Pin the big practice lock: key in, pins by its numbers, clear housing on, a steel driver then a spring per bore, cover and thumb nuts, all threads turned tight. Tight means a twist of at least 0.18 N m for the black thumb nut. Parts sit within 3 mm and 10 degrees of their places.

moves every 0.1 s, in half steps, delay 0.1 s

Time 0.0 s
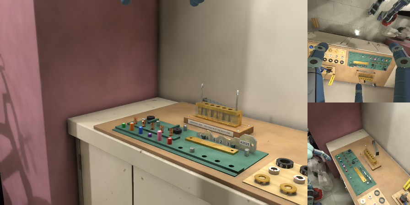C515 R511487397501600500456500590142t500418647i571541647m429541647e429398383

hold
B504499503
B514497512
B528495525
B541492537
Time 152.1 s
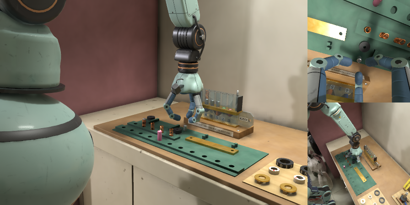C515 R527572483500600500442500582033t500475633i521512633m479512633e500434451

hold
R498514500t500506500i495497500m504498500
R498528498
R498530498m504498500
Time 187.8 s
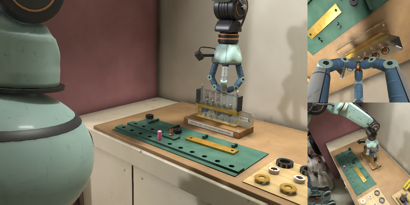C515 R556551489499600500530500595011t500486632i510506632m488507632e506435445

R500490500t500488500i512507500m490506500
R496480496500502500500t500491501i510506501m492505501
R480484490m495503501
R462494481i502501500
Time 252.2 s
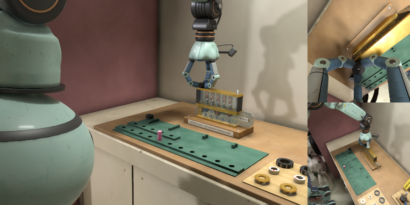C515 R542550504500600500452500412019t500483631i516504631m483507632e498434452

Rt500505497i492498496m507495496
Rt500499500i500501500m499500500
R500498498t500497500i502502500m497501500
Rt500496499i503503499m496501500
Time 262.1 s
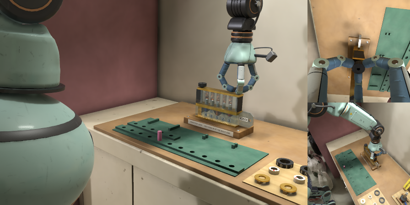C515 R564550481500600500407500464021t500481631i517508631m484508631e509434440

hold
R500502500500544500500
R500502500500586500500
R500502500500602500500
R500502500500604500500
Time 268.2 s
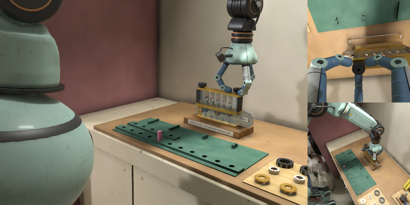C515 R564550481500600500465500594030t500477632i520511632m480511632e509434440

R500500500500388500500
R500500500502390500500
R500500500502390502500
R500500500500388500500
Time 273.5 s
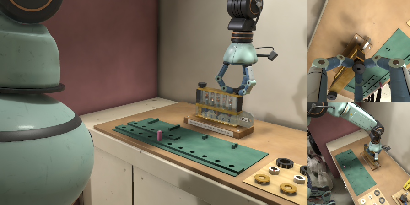C515 R564550481500600501445500417027t500478633i518511632m482510632e509435440

R500500500500392500500
R500500500500390500500i501500500
R500500498500390502500m500501500
R500500498502392502500
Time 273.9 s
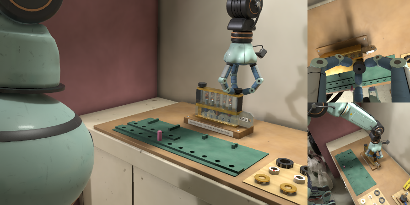C515 R564550481500600500520500402030t500476633i519511632m480511632e509435440

R500502500502390500500
R500500500502388500500m499500500
R500500500500388500500
R500500500500390500500
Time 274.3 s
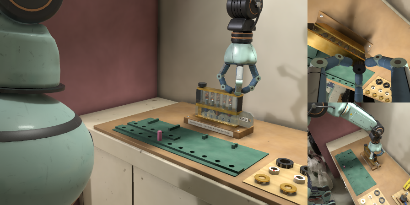C515 R564550481500600500586500448031t500476633i520511632m480511632e509434440

R500500500500390502500
R500500500500390502500
R500500500502390500500
R500500500502390500500
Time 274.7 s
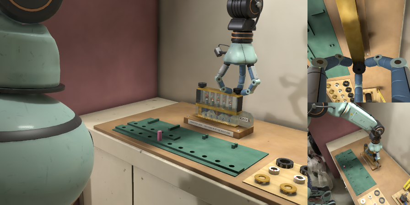C515 R564550481500600500596500528031t500476633i520511632m479511632e509434440

R500500500500390500500
R500500500500390500500
R500500500500388502500
R500500500500390502500
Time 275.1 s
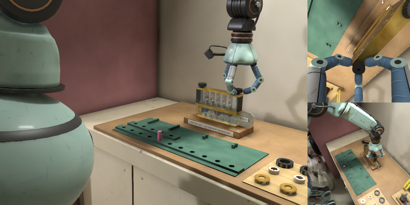C515 R564550481500600500545500589031t500476633i520511632m479511632e509435440

R500500500502390500500
R500500500502390500500
R500500500500388500500
R500500500500388500500
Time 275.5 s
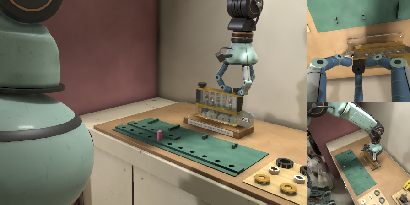C515 R564550481500600500465499594031t500476633i520511632m479511632e509435440

R500500500500390500500
R500500500500392500500
R500500500502388502500
R500500500502390502500
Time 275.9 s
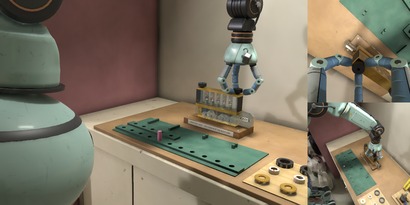C515 R564550481500600500412500547031t500476633i520511632m479511632e509435440

R500500500502390500500
R500500500500396500500
R500500500500436500500
R500500500500476500500
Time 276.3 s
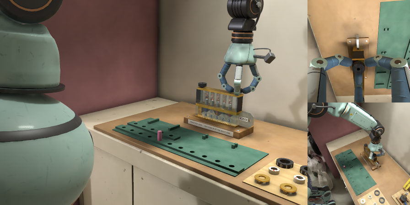C515 R564550481499600500407499463031t500476633i520511632m479511632e509435440

hold
hold
R500500500500506500500t500505500i496498500m504498500
R500500500500510500500
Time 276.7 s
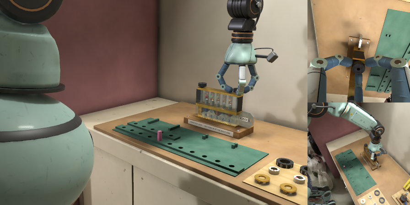C515 R564550481500600500409500459031t500476633i520511632m480511632e509435440

R500500500500516500500t500505500i496498500m504498500
R500500500500526500500t500499500i496498500m504498500
R498500500500558500500t500500499i499499499m501500499
R498500500500592500500t500503497i495498497m504497497
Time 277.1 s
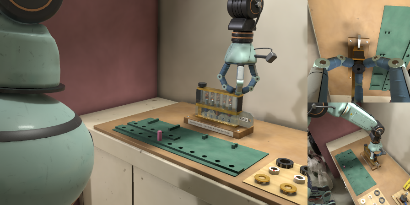C515 R564550481499600500403499476023t500479633i517509633m484510633e509435440

R500500502498606498500t500507496i492496494m507495495
R500500500498610500500t500509495i489495493m509493493
R500500500500612500500m509494494
R500498500500612500500t500507496
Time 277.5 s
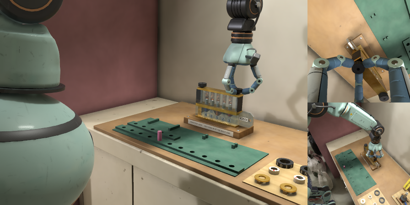C515 R564550481499600500415499552021t500481632i515509632m484509631e509435440

R500498500498610500500i491495494
R500498500498610500500
R500498500498612500500
R500498498500610500500
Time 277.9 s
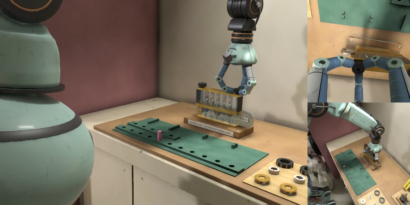C515 R565550481500600500481500598021t500481632i515509632m484509631e509435441

R498498498500610498500
R498498500498610500500
R498498500498610500500
R498500498500610500500
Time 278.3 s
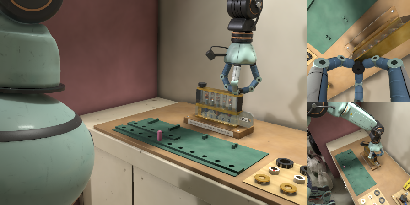C515 R565550481499600500559500581021t500481632i515509632m484509631e509435441

R498498500500612500500
R498498500498612500500i491494494m508493495
R498498500498612498500
R498498500500610498500
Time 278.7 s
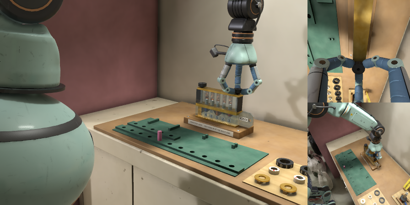C515 R565550481499600500598501522021t500481632i515509632m484509631e510435440

R498498500500610500500
R498498500500610500500
R498498500498612500500
R498498500498610500500
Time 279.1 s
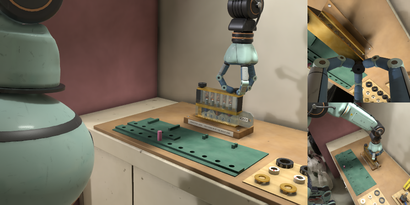C515 R565550481500600500576501435021t500481632i516509632m484508632e510435440

R498498502500610498500
R498498502500612498500
R498498502500610500500
R498498502498610500500
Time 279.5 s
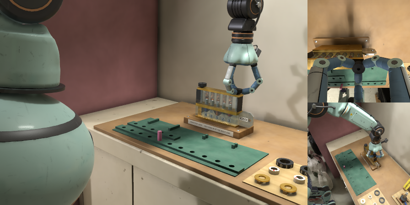C515 R565550481500600500504501400021t500481632i516509632m484508632e510435440

R498498502498612500500
R500498502498602498500
R500498500500564498500
R500498500500524500500
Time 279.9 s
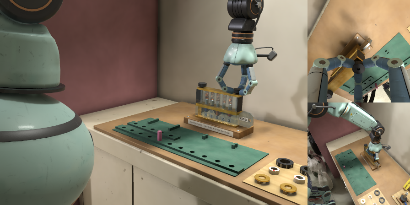C515 R564550481500600500434500425021t500481632i516509632m484508632e509435440

R500498502500504500500
Rt500505498i491495494m507496495
Rt500503499i494497496m504498497
R500498500500496500500t500501499i498499499m502499499
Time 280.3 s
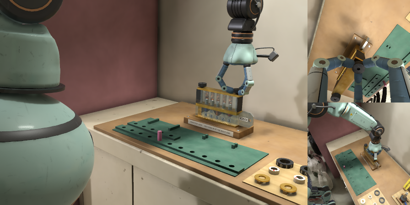C515 R564550481500600500431500428021t500481632i516509632m484508632e509435440

R500500500500490500500t500499499i501500500m499500500
R500500500500484500500t500497499i502501500m498501500
R500500500500474500500t500497500i503501500m497502500
R500500500500442500500
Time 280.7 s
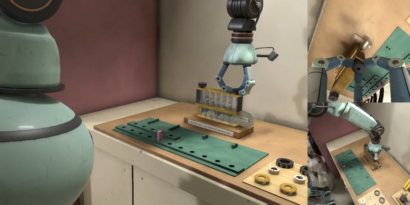C515 R564550481500600500437500422025t500478632i518510633m482509632e509435440

R500500500500408500500t500499500i502501500
R500500500500392500500m499501500
R500500500502390502500
R500500500502392502500t500499501m499501501
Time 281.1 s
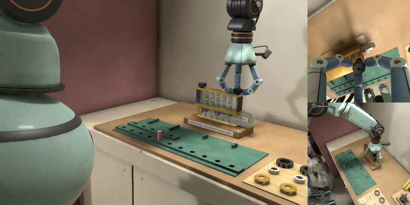C515 R564550481500600500500500400030t500477632i520511633m480510632e509435440

R500500500500390500500i500501500
R500500500500390500500
R500500500502390500500m500501500
R500500500502390502500
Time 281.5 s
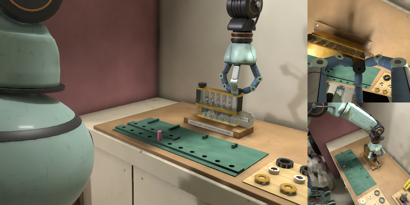C515 R564550481500600500573500432031t500476633i520512633m480511633e509435440

R500500500500388502500
R500500500500388500500
R500500500502390500500
R500500500502390500500
